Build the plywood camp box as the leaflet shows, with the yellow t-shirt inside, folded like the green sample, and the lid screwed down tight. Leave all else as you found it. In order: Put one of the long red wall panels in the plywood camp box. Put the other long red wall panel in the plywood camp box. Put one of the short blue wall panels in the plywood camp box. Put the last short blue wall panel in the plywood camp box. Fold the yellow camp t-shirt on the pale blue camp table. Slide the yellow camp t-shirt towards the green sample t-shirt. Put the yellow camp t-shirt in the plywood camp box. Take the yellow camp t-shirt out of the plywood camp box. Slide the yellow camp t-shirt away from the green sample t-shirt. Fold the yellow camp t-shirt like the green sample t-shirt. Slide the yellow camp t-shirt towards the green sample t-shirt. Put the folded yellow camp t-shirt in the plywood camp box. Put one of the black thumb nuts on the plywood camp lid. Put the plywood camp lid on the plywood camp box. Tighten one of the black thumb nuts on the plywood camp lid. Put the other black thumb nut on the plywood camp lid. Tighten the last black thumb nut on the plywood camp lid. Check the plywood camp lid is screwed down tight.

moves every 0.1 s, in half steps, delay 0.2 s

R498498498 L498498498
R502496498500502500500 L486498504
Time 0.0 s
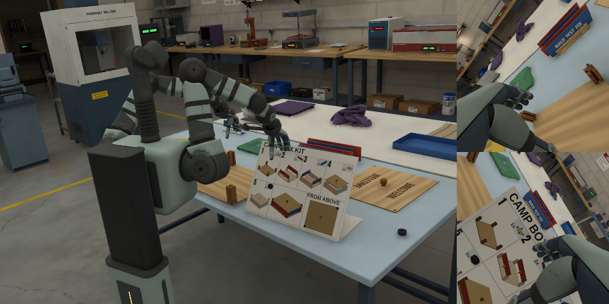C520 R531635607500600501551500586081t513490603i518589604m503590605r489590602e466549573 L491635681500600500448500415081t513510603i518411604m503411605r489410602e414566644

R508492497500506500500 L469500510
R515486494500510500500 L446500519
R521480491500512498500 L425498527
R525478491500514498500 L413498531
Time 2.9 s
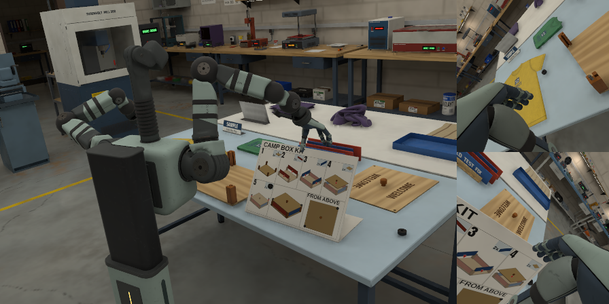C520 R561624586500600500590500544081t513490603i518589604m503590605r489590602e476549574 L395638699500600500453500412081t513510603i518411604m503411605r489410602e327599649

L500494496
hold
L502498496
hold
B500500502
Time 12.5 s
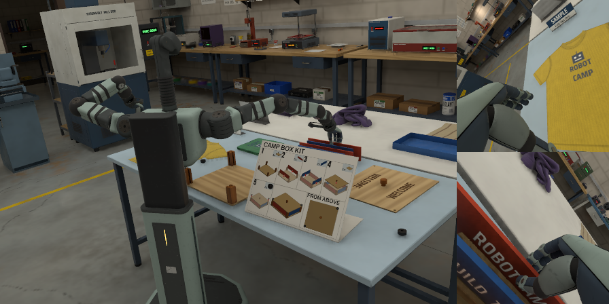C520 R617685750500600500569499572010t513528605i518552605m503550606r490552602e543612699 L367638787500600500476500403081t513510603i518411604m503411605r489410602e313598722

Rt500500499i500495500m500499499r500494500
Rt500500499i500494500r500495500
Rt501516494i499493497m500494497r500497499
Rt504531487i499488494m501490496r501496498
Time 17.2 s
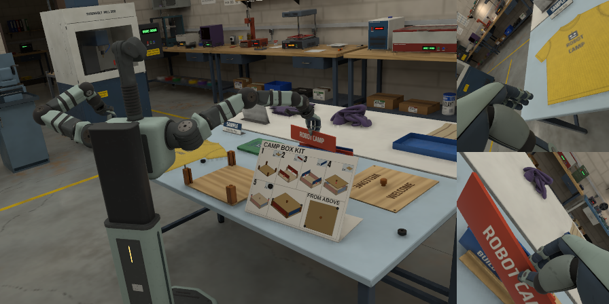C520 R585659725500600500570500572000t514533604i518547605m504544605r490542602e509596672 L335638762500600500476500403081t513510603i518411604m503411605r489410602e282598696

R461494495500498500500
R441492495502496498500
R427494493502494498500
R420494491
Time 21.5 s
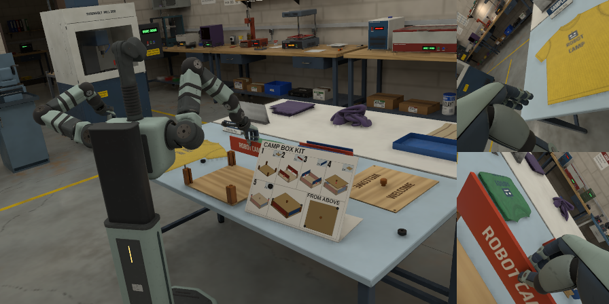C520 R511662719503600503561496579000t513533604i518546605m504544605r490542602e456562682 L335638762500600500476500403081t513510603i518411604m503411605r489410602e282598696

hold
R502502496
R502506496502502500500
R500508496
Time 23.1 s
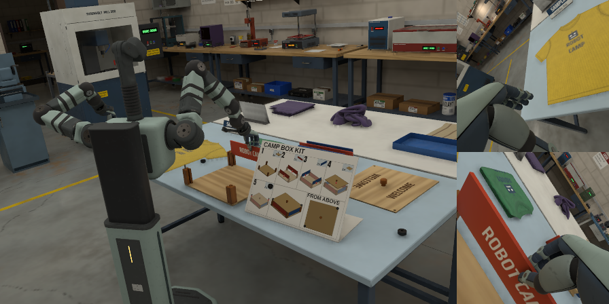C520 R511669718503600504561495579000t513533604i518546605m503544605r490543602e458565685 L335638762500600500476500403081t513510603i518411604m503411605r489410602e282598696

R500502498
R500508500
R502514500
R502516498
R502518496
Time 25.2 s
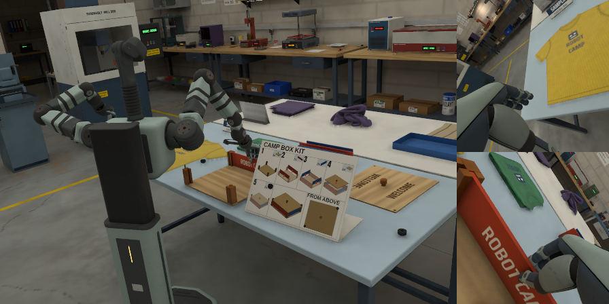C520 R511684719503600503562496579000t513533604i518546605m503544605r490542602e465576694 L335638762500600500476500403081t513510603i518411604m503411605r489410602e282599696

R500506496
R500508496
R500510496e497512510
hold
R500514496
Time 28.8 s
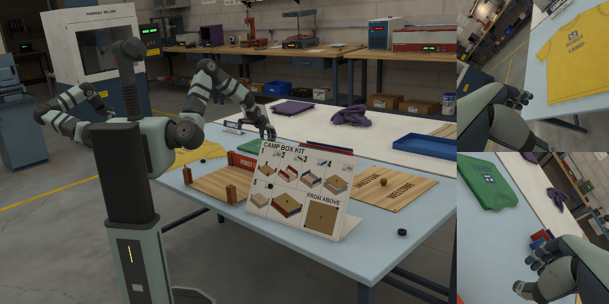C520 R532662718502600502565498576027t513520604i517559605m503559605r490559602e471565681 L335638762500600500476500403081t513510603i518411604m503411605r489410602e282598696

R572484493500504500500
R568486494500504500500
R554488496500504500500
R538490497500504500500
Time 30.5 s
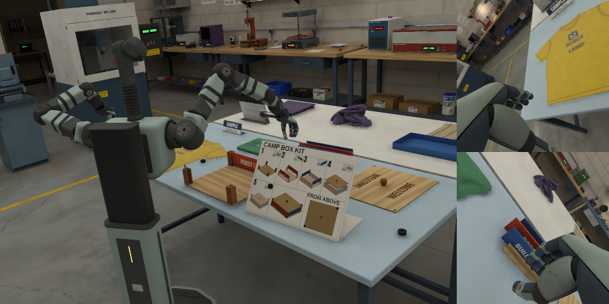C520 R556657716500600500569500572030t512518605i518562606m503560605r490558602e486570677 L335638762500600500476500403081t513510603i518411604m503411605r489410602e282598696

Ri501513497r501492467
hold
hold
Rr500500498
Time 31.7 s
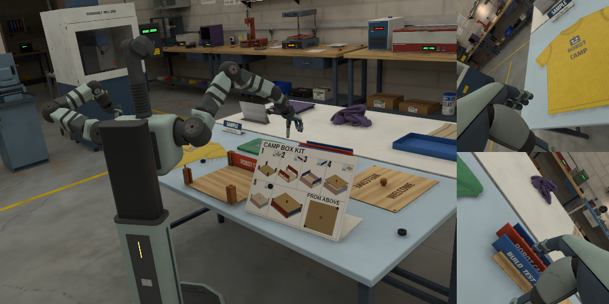C520 R566656725500600500569499572081t512489603i520589604m505589605r492534556e495570684 L345638771500600500476500403081t513510603i518411604m503411605r489410602e291598704

B525485500
R489488489 B512492500
hold
hold
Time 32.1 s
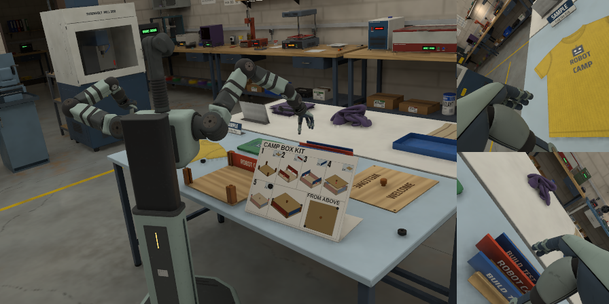C520 R580658738500600500569500572081t512489603i520589604m505590605r492534556e508569697 L359638783499600499476499403081t513510603i518411604m503411605r489410602e304599717

hold
hold
hold
hold
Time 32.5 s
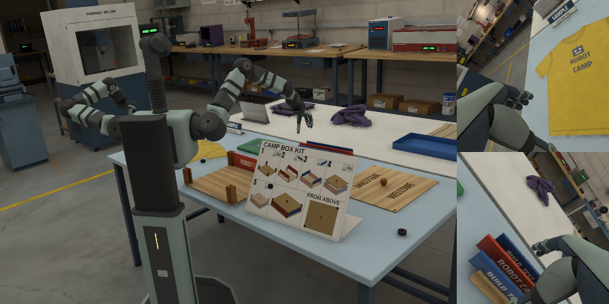C520 R578656736501600501569499572081t512489603i520589604m505590605r492534556e509569697 L358637782500600500476500403081t513510603i518411604m503411605r489410602e305599717

hold
hold
hold
R508500499t500506502i500499501m500499500
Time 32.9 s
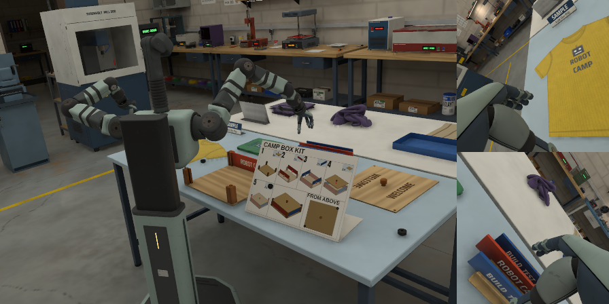C520 R579657737500600500569500572081t512489603i520589604m505590605r492534556e509570697 L358638782500600500476500403081t513510603i518411604m503411605r489410602e305598717

R516504498t500510502i500496501m500496500
R524506497t500513501i500493501m500492500
R530504496t500512500i500491501m500490500
R534504496t500510500i500490500m500489500
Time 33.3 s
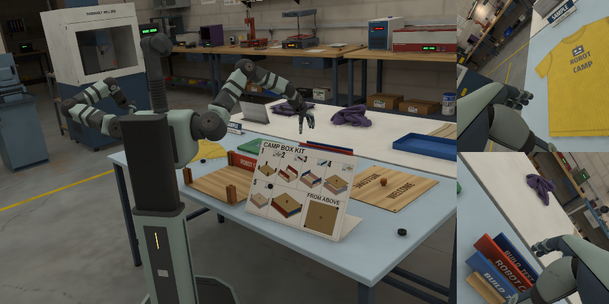C520 R581657737500600500569500572078t512496605i520586605m505587605r492534556e510571697 L358638783500600500476500403081t513510603i518411604m503411605r489410602e305598717

R536506496t500509500i500489500m500489500
R534506498t500510500i500489500m500489500
R534506498t500511500i500489500m500489500
R534506496t500510500i500489500m500489500
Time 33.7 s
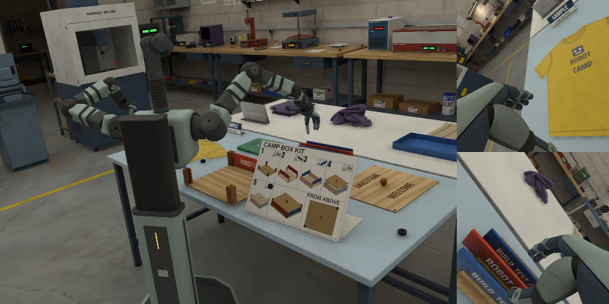C520 R588659736500600500569500572052t513509605i520573606m505574605r492534556e516574696 L358638782500600500476500403081t513510603i518411604m503411605r489410602e305598717

R534506496t500503500i500490500m500490500
R534506496t500503500i500495500m500495500
R532506498t500502499
R530512498t501513497i499494498m500495498r500500498
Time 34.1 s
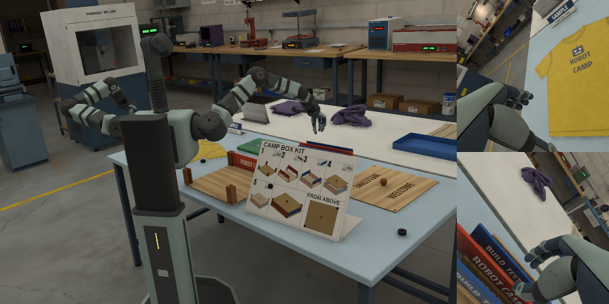C520 R596660736500600500569500572029t513518605i520560606m505561605r492534556e522580694 L358638782500600500476500403081t513510603i518411604m503411605r489410602e305598717

R526516497t500501500i500498500m500498500r500501500
R518524496t501505499i500496499m500496499r500500499
R510528499t500495501i501502501m500501501r500500501
R504532498
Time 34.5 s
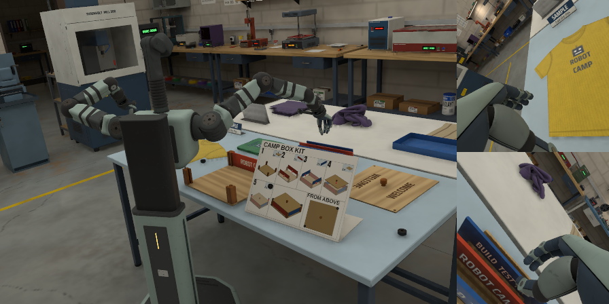C520 R602663736500600500569500572020t513525604i519557605m505557605r492534555e527586693 L358638782500600500476500403081t513510603i518411604m503411605r489410602e305598717

R500532498
R500526498
R500518498
hold
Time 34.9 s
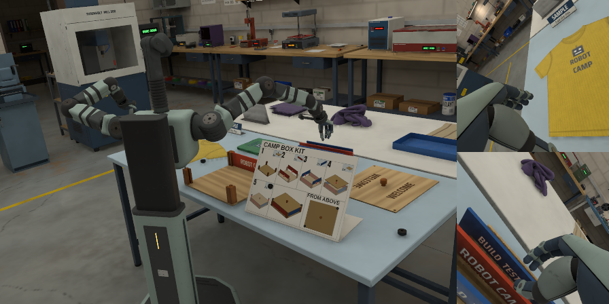C520 R603671736500600500569500572024t513521604i520558606m505558605r492534555e529591693 L358638782500600500476500403081t513510603i518411604m503411605r489410602e305598717

R498502498
hold
R498498498
hold
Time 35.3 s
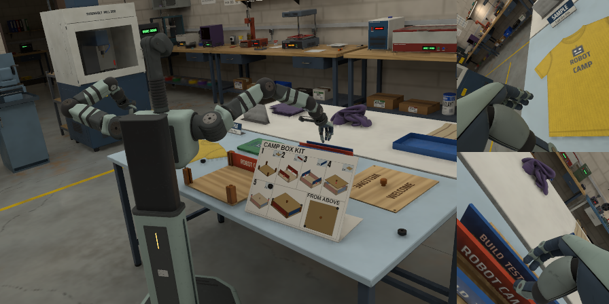C520 R603673736500600500569500572024t513521604i520558606m505558605r492534556e530592693 L358638782500600500476500403081t513510603i518411604m503411605r489410602e305598717

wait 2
R498506498
R500516498
R500528496
R500534496
R500538496500502502500
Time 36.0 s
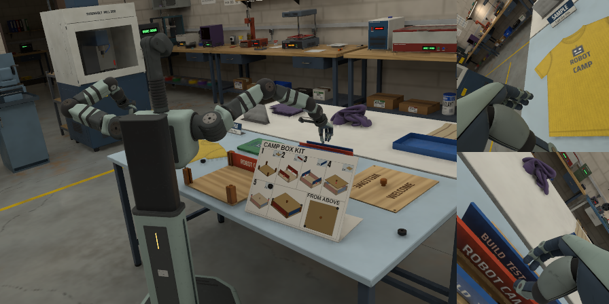C520 R603674736500600500569500572024t513521604i520558606m505558605r492534556e530593694 L358638782500600500476500403081t513510603i518411604m503411605r489410602e305598717

R500536496
R498528496
R498522496
R498510498
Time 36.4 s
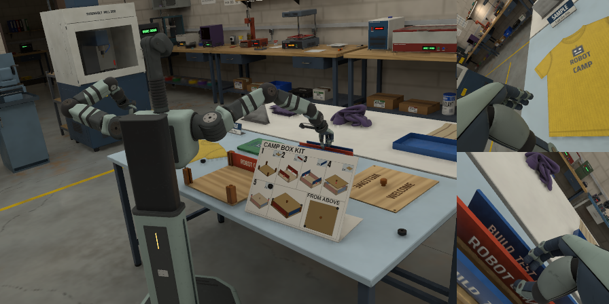C520 R603682736500600500570500572024t513521604i520558606m505558605r492534556e532599694 L358638782500600500476500403081t513510603i518411604m503411605r489410602e305598717

hold
hold
hold
hold
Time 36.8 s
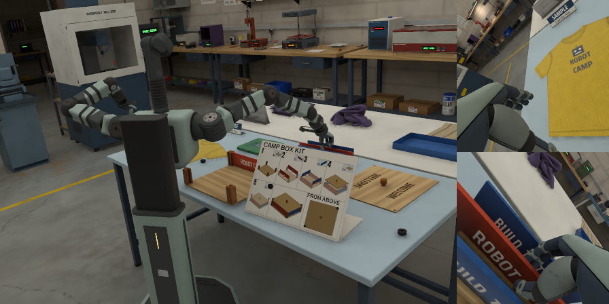C520 R603685735499600500570500572024t513521604i520558606m505558605r492534556e533601694 L358638782500600500476500403081t513510603i518411604m503411605r489410602e305598717

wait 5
Rt500503500i500495500m500496500
Rt500505500i500494500m500495500
Ri500494500m500495500
Rt500504500i500494500m500495500
Rt500503500i500494500m500495500
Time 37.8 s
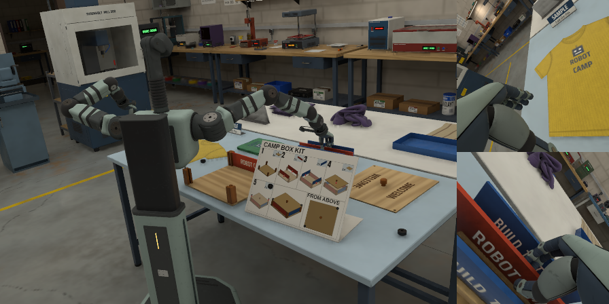C520 R603685735499600500570500572019t513523604i520554606m505555605r492534556e532601694 L358638782500600500476500403081t513510603i518411604m503411605r489410602e305598717

Rt500503501i500493500m500495500
Rt500504500i500493499m500495499
Rt500505500i499494499m500495500
Ri499497500m500495500
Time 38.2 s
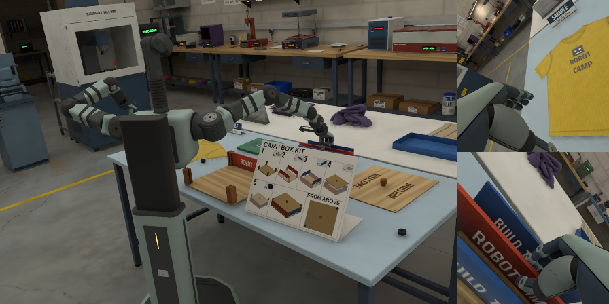C520 R603685735499600500570500572008t513527604i520547606m505549605r492534556e532601694 L358638782500600500476500403081t513510603i518411604m503411605r489410602e305598717

Rt500502499m500497500
Rt501514495i498492497m500495497r500500499
Rt503527487i496486493m499490493r500500497
Rt505535480i495482490m498486490
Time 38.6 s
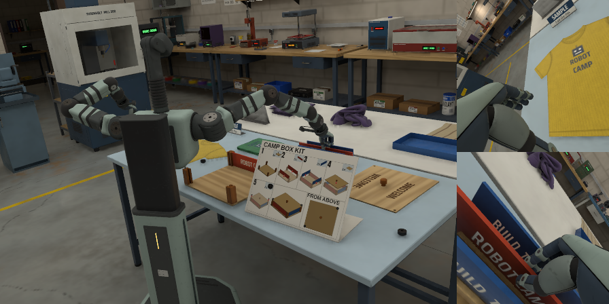C520 R603685735500600500570500572003t513529605i520545606m505545606r492534556e532600694 L358638782500600500476500403081t513510603i518411604m503411605r489410602e305598717

hold
R498496498t505533482i497481490m498486491r500500498
Rr500500498
Rm498485491r500500498
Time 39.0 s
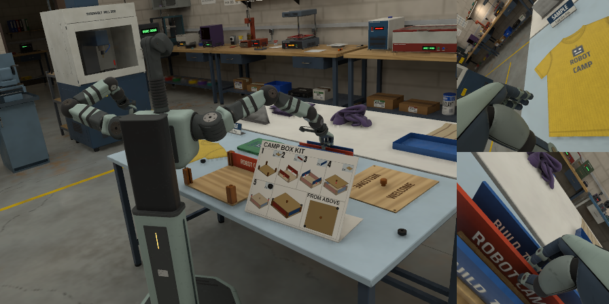C520 R603686736499600500570500572000t513531604i519544606m506544604r492534553e532601694 L358638782500600500476500403081t513510603i518411604m503411605r489410602e305598717

hold
Rr500500498
R498492498
R498482498
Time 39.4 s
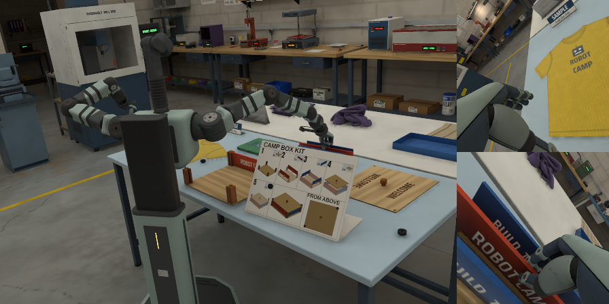C520 R603685736500600500570500572000t513531604i520544606m505544604r492534551e532600694 L358638782500600500476500403081t513510603i518411604m503411605r489410602e305598717

R498468498r500501498
R498456498
R498448498
R498448498
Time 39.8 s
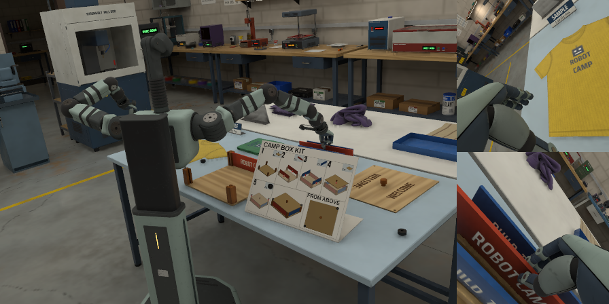C520 R603682736500600500570500572000t513531604i520544606m505544604r492534549e532598694 L359638782500600500476500403081t513510603i518411604m503411605r489410602e305598717

R498448498r500501499
R500448498
R500448498
R500448498
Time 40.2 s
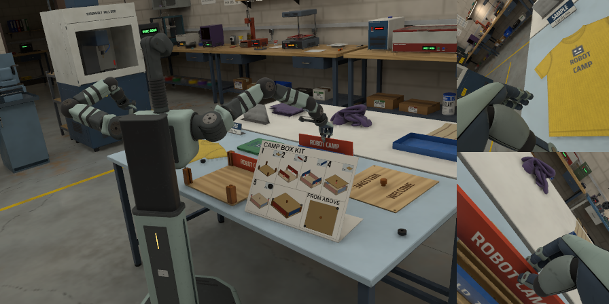C520 R603672735500600500570500572000t513531604i519544606m505544605r492535547e530591693 L358638782500600500476500403081t513510603i518411604m503411605r489410602e305598717

R498454498
R498462498502500498500
R498476498
hold
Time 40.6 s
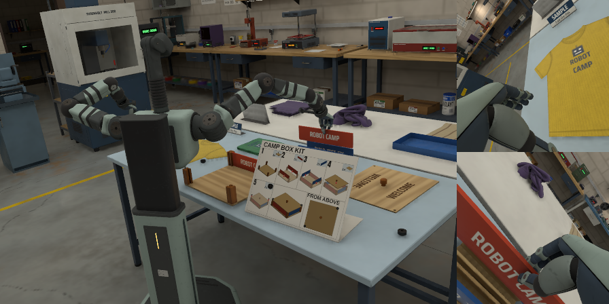C520 R603661735500600500570500572000t513531604i519544606m505544605r492536547e528586691 L358638782500600500476500403081t513510603i518411604m503411605r489410602e305598717

hold
hold
hold
R482496500
R462496501
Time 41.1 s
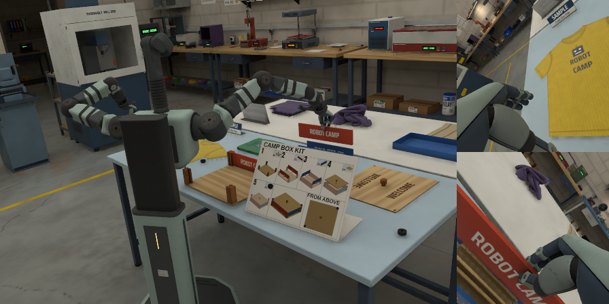C520 R603658735500600501570499572000t513531604i519544606m505544605r492536547e527584691 L358638782500600500476500403081t513510603i518411604m503411605r489410602e305598717

R440496503498502498500
R424496503498504498500
R416496504500504498500e434458534
R416496502500504498500e431462530
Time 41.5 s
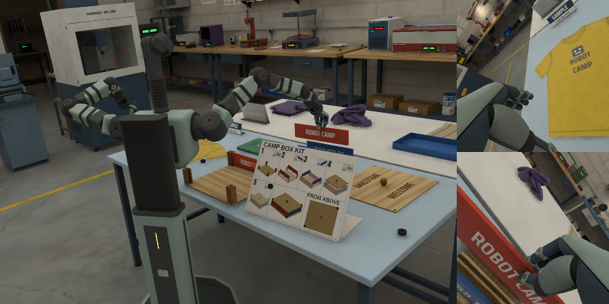C520 R596658736501600500570499571000t513531604i519544606m505544605r492536547e522579693 L359638782499600500476500403081t513510603i518411604m503411605r489410602e305598717

R418498502498504498500
R418498502498504498500
R420498502500504498500t504532482i495481490m499486491
R418498504500504498500
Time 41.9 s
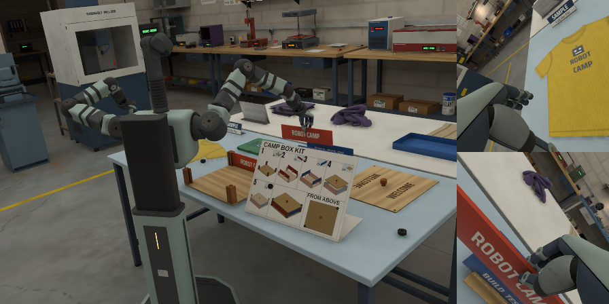C520 R578658737502600500572498569000t513531604i519544606m505544605r492536547e507570699 L358638782500600500476500403081t513510603i518411604m503411605r489410602e305598717

R418496504
R420496504500504498500
R418498504
R418498504500504500500
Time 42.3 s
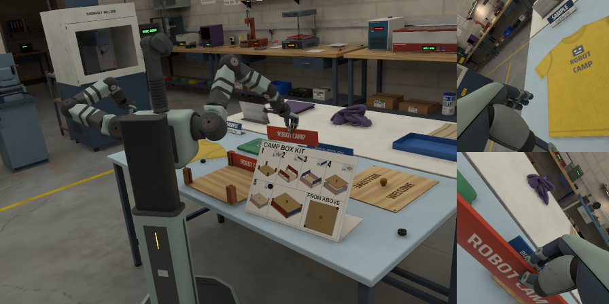C520 R560658738504600499574497567000t512531604i520543605m506544605r492536547e492564702 L358638782500600500476500403081t513510603i518411604m503411605r489410602e305598717

R420498504498504498500
R424498503498504498500e437490493
R438498501e463484480
R456498499500502500500e481486480
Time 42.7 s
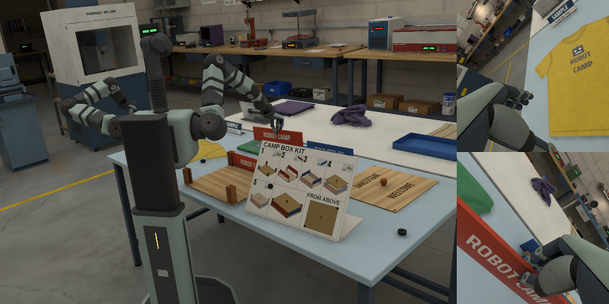C520 R543657740506600499576497564000t512532604i520543605m506545605r492536547e475562704 L358638782500600500476500403081t513510603i518411604m503411605r489410602e305598717

R480498498e493494491
Rm498484490
hold
hold
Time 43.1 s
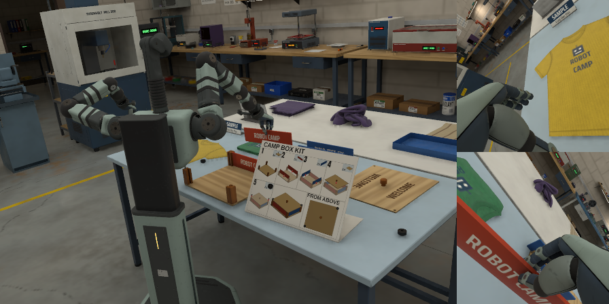C520 R532657740506600498578496563000t512532604i520543605m506545605r492536547e470559700 L358638782500600500476500403081t513510603i518411604m503411605r489410602e305598717

hold
hold
hold
R504500498
hold
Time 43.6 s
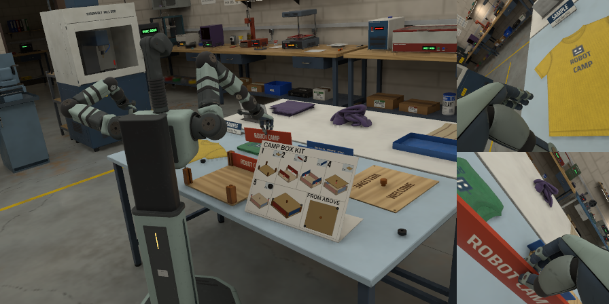C520 R532657741506600498577496563000t512531604i520543605m504545605r492536547e470559700 L358638782500600500476500403081t513510603i518411604m503411605r489410602e305598717

hold
hold
hold
B496503500
B488507500
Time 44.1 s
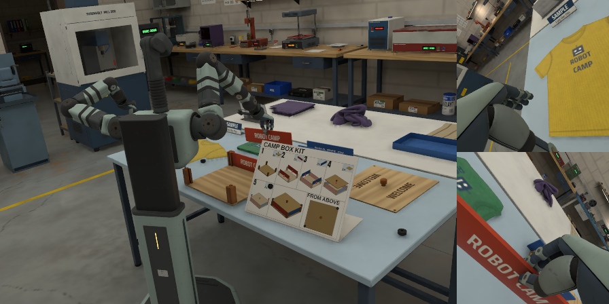C520 R533657741506600498578496563000t512531604i520543605m504545605r492536547e470559700 L358638782500600500476500403081t513510603i518411604m503411605r489410602e305598717

Rt506532482 B479513500
B472518500
B465523501
B458527501
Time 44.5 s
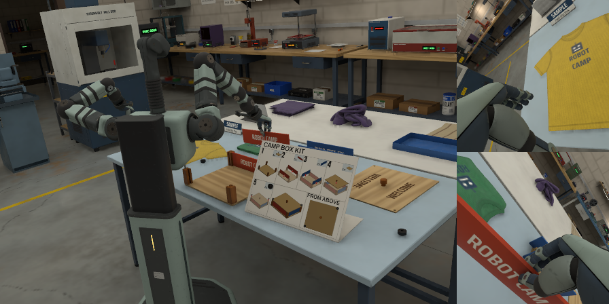C520 R528658736506600498578497563000t512531604i520543605m504545605r492536547e466559696 L353638778499600500476499403081t513510603i518411604m503411605r489410602e301599713

B452530500
B448533500
R500498496 B445535501
B443537501
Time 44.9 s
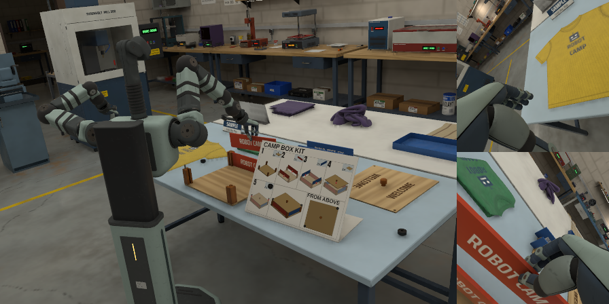C520 R510657721506600498577497563000t512531604i520543605m504545605r492536547e450559683 L336638763500600500476500403081t513510603i518411604m503411605r489410602e285599699

B442537500
B443537500
B445535501
B447533501
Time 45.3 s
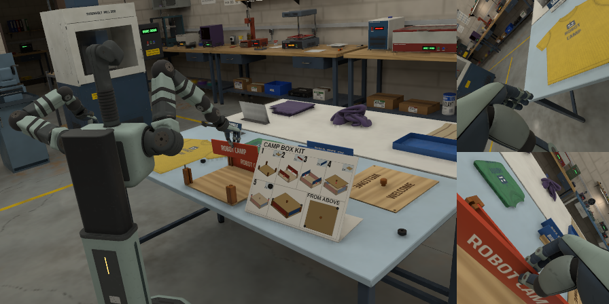C520 R487657702506600498577496563000t512531604i520543605m504545605r492536547e428559664 L313638743500600500477500403081t513510603i518411604m503411605r489410602e263598680

B452530500
B457528500
B464524501
B471519501
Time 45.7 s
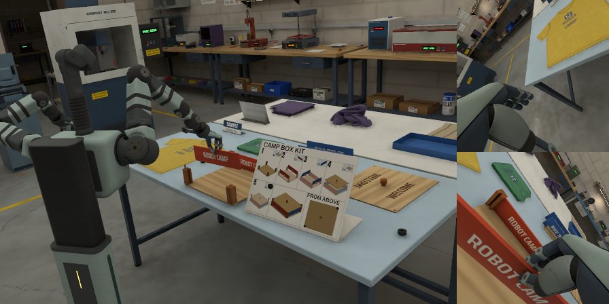C520 R468657685506600498577496563000t512531604i520543605m504545605r492536547e408559646 L293638726500600500477500403081t513510603i518411604m503411605r489410602e243598662

B478514500
B486508500
B494503500
hold
